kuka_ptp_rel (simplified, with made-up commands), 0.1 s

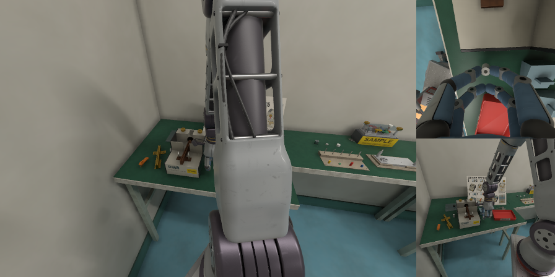R joints 44 26 132 2 22 15, 572 -273 858, 0 2 -100, 48 -88 -1, 10, tips 18 -12 146, 18 13 146, -18 6 144, -18 -7 144. Torso joints 403. Base. Head -50 37. Camera 270 123 1388, 51 -62 -60, -77 -64 0

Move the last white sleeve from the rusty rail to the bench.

PTP_REL {A1 0.02, A2 0.98, A3 -0.01, A4 0.10, A5 -0.96, A6 -0.12}
GRIP(0.0)
